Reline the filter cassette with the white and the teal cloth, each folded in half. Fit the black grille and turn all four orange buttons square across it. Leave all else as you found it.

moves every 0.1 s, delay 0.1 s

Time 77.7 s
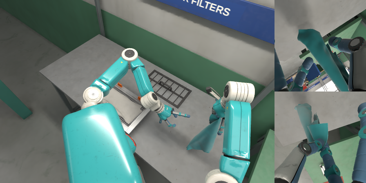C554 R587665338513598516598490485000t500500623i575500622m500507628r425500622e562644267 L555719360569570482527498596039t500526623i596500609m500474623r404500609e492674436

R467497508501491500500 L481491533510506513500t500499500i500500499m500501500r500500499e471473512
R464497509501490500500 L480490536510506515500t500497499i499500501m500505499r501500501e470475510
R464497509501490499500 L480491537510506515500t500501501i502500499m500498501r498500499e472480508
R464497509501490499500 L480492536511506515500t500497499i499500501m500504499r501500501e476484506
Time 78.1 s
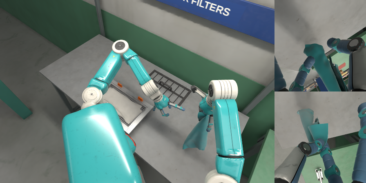C554 R574664342512597519599489497000t500500623i575500622m500507628r425500622e562643266 L547716375553584488536490593032t500523622i596500609m500479622r404500609e480663441

R463497509501490500500 L480492535510506515500t500501501i500500499m500499501r500500499e480488504
R462497510501490500500 L482492531508505514500t500497499i499500501m500505499r501500501
R461498511501490500500 L485493528507505513500t500501501i502500498m500497501r498500498
R462498511501490500500 L488494523505505512500i503500497m500497501
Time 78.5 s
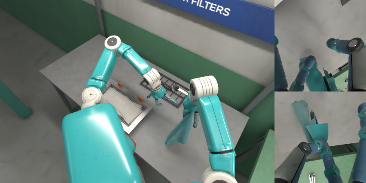C554 R558663346509597522598488512000t500500623i575500622m500507628r425500622e561642268 L539713390533594497546487588029t500522622i593500611m500480622r407500611e471658443

R464498510501491500500 L490495518503503510500i503500497r497500497
R464499510501492500500 L493496514502502509500
R465499510501492500500 L494496513501502509500
R465499510501492500500 L494496512500503508500
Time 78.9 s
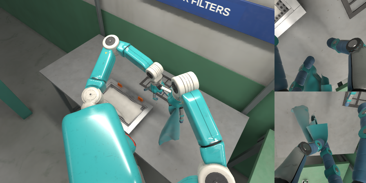C554 R542663351506597525596487525000t500500623i575500622m500507628r425500622e558641273 L535712398518598500552490585033t500524623i593500611m500477623r407500611e468657444

R466499510501492500500 L494496512500502508500
R466499510501492500500 L494497512501502508500
R468500509501493500500 L494497511501502508500
R480508505500494500500 L495497509500502506500
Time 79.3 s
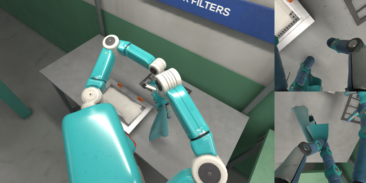C554 R527664355503596527592487536000t500500623i575500622m500507628r425500622e554639279 L532711403506600500556496583033t500524623i593500611m500477623r407500611e468657444

R494516499499495500500 L496497507500501504500
R506520495 L498498503500501503500
R514520492499499500500 L500499500500500501500
R519522490498500500500 L500500497
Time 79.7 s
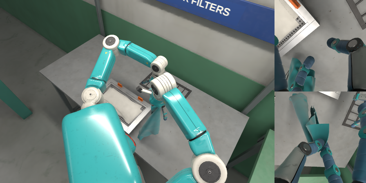C554 R526671355502597526590487541000t500500623i575500622m500507628r425500622e555642280 L531711406500600500557500582033t500524623i593500611m500477623r407500611e468657444

R523523489497500500500 L501501494
R526525487497500500500e516515484 L502503491500499500500
R529527486498500500500e516516481 L503504489500498500500
R530528485498500500500 L503505488500498500500
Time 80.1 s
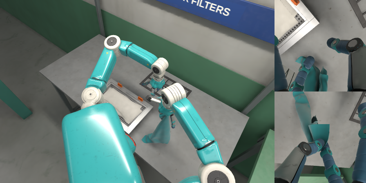C554 R537682350502597522590489542000t500500623i575500622m500507628r425500622e562649275 L532712403500600500556500583033t500524623i593500611m500477623r407500611e470657443

R530528485497500500500 L503504487500498500500e510499496
R530527486497500500500 L503504487500498500500e509497496
R529527486497500500500 L503504488500498500500
R530528485497500500500 L503505488500498500500
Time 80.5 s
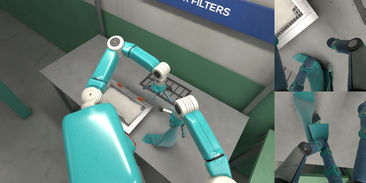C554 R550695344501598518590491542000t500500623i575500622m500507628r425500622e568657267 L533715398500600500553500585033t500524623i593500611m500477623r407500611e474657442

R530527485498500500500 L503505488500498500500
R530527485498501500500 L503505488500498500500
R529527486497500500500 L503504488500498500500
R530527486497500500500 L503505488500498499500
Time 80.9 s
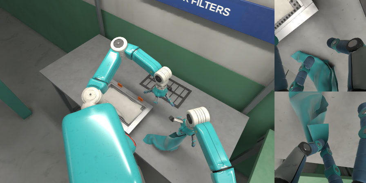C554 R564707337501599515590493542000t500500623i575500622m500508628r425500622e572665259 L535717392500600500551500586033t500524623i593500611m500477623r407500611e479658440

R530527486498500500500 L503505488500498499500
R530528485498500500500 L503504487500498500500
R530528485497500500500 L503504488500498500500
R530527485497500500500 L503505488500498500500
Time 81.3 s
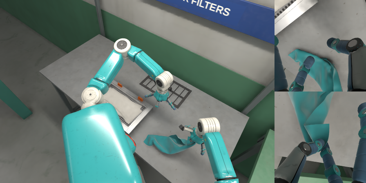C554 R577720331501599511590495543000t500500623i575500622m500507628r425500622e575673253 L537720387500600500548500588033t500524623i593500611m500477623r407500611e483658438

R529527486498500500500 L503505488500498500500
R528526486498500500500 L503504488500498500500
R527526486497500500500 L503504489500498500500
R526524487497500499500 L502504490500498500500
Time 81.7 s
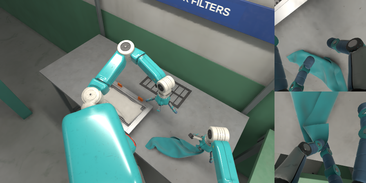C554 R590732325500600507590497543000t500500623i575500622m500507628r425500622e575679250 L538722382500600500546500589033t500524623i593500611m500477623r407500611e488659435

R524523488497500500500 L502504490500498500500
R523522488497500500500 L503503489
R521521489497500500500 L503503490500499500500
R518517491497500500500 L502502492500498500500
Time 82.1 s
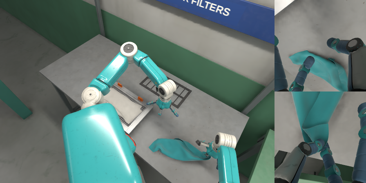C554 R601743320500600503590499543000t500500623i575500622m500508628r425500622e575684250 L540725378500600500543500590033t500524623i593500611m500477623r407500611e492660433

R513513493 L501502494
R507506496499500499500 L500500496
hold
hold
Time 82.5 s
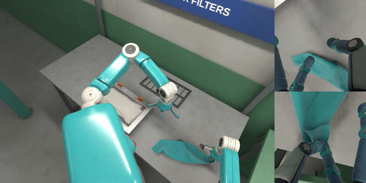C554 R606748317500600500590500543000t500500623i575500622m500508628r425500622e575687251 L541726376500600500542500591033t500524623i593500611m500477623r407500611e494661431

hold
hold
L500505490500498500500t500501500m500498500
L501512479500496500500
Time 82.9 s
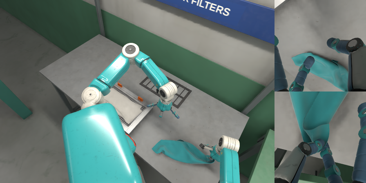C554 R606748317500600500590500543000t500500623i575500622m500508628r425500622e575687251 L541726375500600500542500591033t500524623i593500611m500477623r407500611e494661431

L503518468500495500500m500499500
L503521463501494500500
L503523461500494499500
L503523461500494499500
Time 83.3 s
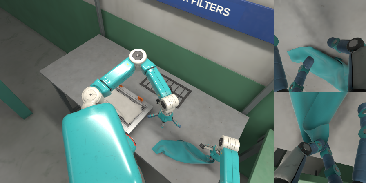C554 R606748317500600500590500543000t500500623i575500622m500508628r425500622e575687251 L542734361500600501534500594036t500524623i593500611m500475623r407500611e504664424

L503524463500494500500e524512470
L503523468500495500500
L502523476500497500500
L500522485500498500500
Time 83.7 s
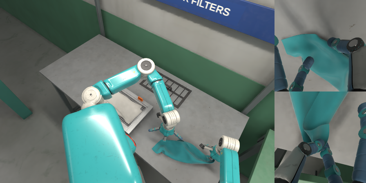C554 R606748317500600500590500543000t500500623i575500622m500508628r425500622e575687251 L543745346500600500527500596036t500524623i593500611m500475623r407500611e514670411

L500520491
L500517493
L500510496
hold
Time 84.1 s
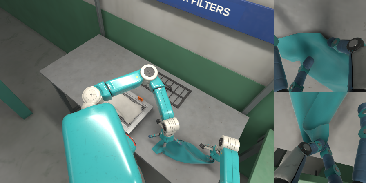C554 R606748317500600500590500543000t500500623i575500622m500508628r425500622e575687251 L544754342500600500525500597036t500524623i593500611m500475623r407500611e517676406

hold
hold
L498502498
L497505498
L496507498
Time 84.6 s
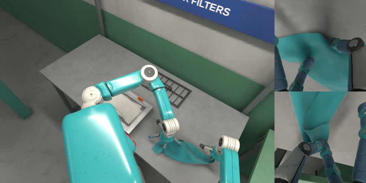C554 R606748317500600500590500543000t500500623i575500622m500508628r425500622e575687251 L544755342500600500525500597036t500524623i593500611m500475623r407500611e517677406

L497507498
L498508498
L499508499
L499505500
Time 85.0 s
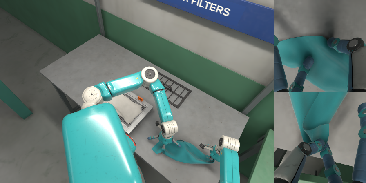C554 R606748317500600500590500543000t500500623i575500622m500508628r425500622e575687251 L543758341500600500525500597036t500524623i593500611m500475623r407500611e518679405

hold
L499501501m500499501
hold
Lt500496500m500502501
Lm500503501
L499502501t500495500m500503501
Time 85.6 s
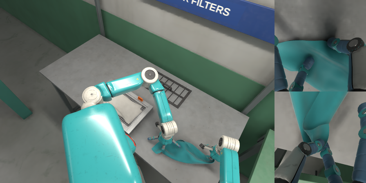C554 R606748317500600500590500543000t500500623i575500622m500508628r425500622e575687251 L543760341500600500525500597034t500524623i593500611m500476622r407500611e518680405

Lt500496500m500503501
Lt500496500m500503501
L499503500t500496500m500503501
Lt500496500m500503501
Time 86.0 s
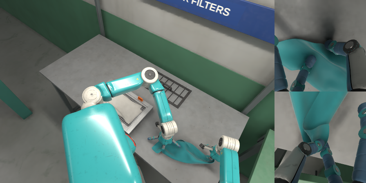C554 R606748317500600500590500543000t500500623i575500622m500508628r425500622e575687251 L543760341500600500525500597023t500518623i593500611m500482622r407500611e518680405

Lt500496500m500503501
L499502500t500496500m500503501
Lt500496500m500503501
Lt500496500m500503501
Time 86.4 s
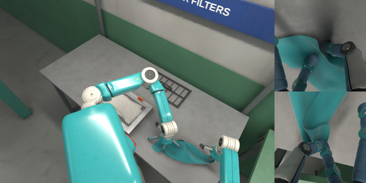C554 R606748317500600500590500543000t500500623i575500622m500508628r425500622e575687251 L543760341500600500525500597013t500513623i593500611m500487622r406500611e518680405

Lt500496500m500503501
Lt500496500m500503501
L498503501t500496500m500503501
Lt500496500m500503501
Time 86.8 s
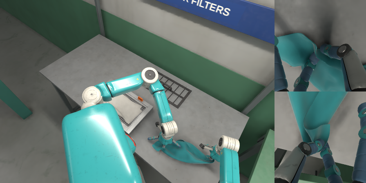C554 R606748317500600500590500543000t500500623i575500622m500508628r425500622e575687251 L543760341500600500525500597003t500509623i593500611m500493622r406500611e518680405

L498503500t500496500m500501501
L498503500t500499500
L498503500t500494497i502500498m500508496r498500498
Lt500489493i499500501m500515491r501500501
L498502500t500486491i496500503m500518488r504500503
Li495500504r505500504
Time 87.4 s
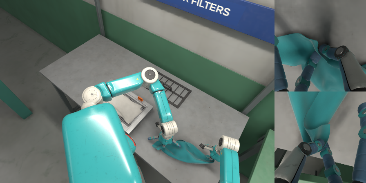C554 R606748317500600500590500543000t500500623i575500622m500508628r425500622e575687251 L543760341500600500525500597000t500507623i592500612m500494623r407500612e518680405

Lt500487492i495500504r506500504
Li495500504r506500504
Lr505500503
Lr506500503
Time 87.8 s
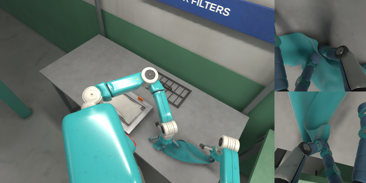C554 R606748317500600500590500543000t500500623i575500622m500508628r425500622e575687251 L543760341500600500525500597000t500506623i587500616m500495622r414500617e518680405

Lr506500503
Lr506500503
Lr506500503
L499500500
L498491500
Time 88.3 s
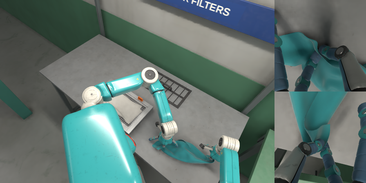C554 R606748317500600500590500543000t500500623i575500622m500507628r425500622e575687251 L543760341500600500525500597000t500506623i585500617m500495622r421500620e518680405

L498481500
L499475500
L499477499
L500486499
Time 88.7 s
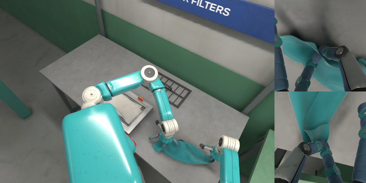C554 R606748317500600500590500543000t500500623i575500622m500507628r425500622e575687251 L543753341500600500525500597000t500506623i585500617m500495622r424500622e517676406

hold
hold
L499499500
hold
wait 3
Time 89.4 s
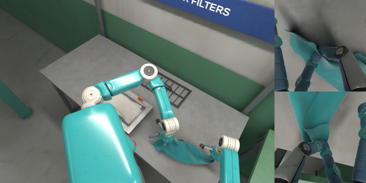C554 R606748317500600500590500543000t500500623i575500622m500508628r425500622e575687251 L543750341500600500525500597000t500506622i585500617m500495622r424500622e517675406

hold
R494487497500502500500 L495487499500502500500
R488475494499504501500 L491474499499503500500
R482463490499505501500 L486463498499505501500
R478457487499506501500 L482456498499506502500
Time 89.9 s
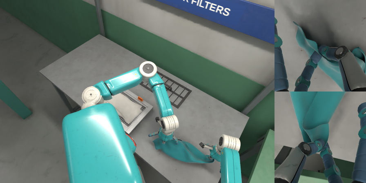C554 R603741315499600499592501539000t500500623i575500622m500508628r425500622e575685249 L540743341500600499528501596000t500506622i585500617m500495622r424500622e516672407

R474455484498508501500 L479455497498507502500
R470457483497509501500 L477457497498508502500
R468460483497510501500 L476459497498509502500
R468461482498510502500 L475460497498510502500
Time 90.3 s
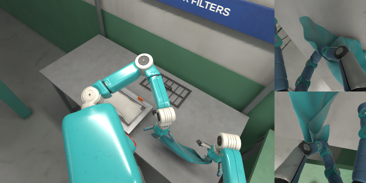C554 R591723309498600496596502528000t500500623i575500622m500508628r425500622e575675241 L531725340497600497539504592000t500506623i585500617m500495622r424500622e512661410

R466463481498510502500 L474461497498510502500
R465464481497510501500 L474462497498510502500
R463465481497511501500e493477486 L473464496498510502500
R462466480497512501500e491475484 L473466496498510502500
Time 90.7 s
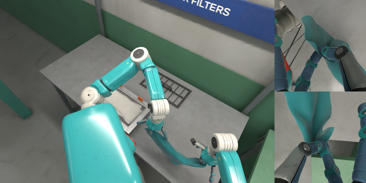C554 R577708300496600493599505513000t500500623i575500622m500508628r425500622e573666233 L520709339494600495552508585000t500506623i585500617m500495622r424500622e508653413

R461470479497512501500 L472470496497511502500
R461475479496511501500 L472474496497511502500
R467482483497509501500 L476481496497509502500
R476488488498508501500 L483487497498507502500
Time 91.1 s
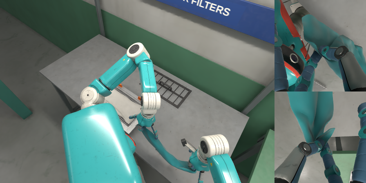C554 R560696292494599489600505496000t500500623i575500622m500508628r425500622e569657226 L509697338490599493565512575000t500506623i585500617m500495622r424500622e504647414

R487494493 L491493499
R496497498
hold
hold
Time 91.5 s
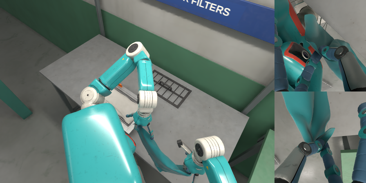C554 R556694289493599489599506491000t500500623i575500622m500508628r425500622e568654224 L505694337488599492568514572000t500506623i585500617m500495622r424500622e503646414

L499499499
hold
hold
hold
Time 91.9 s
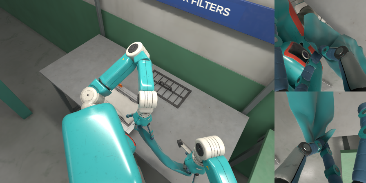C554 R556694289493599489599506491000t500500623i575500622m500508628r425500622e568654224 L505694337488599492568514572000t500506623i585500617m500495622r424500622e503646414

hold
hold
hold
hold
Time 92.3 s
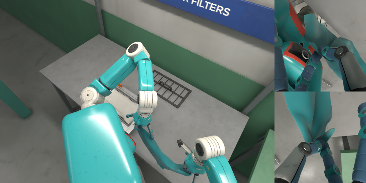C554 R556694289493599489599506491000t500500623i575500622m500508628r425500622e568654224 L505694337488599492568514572000t500506623i585500617m500495622r424500622e503646414

hold
hold
hold
hold
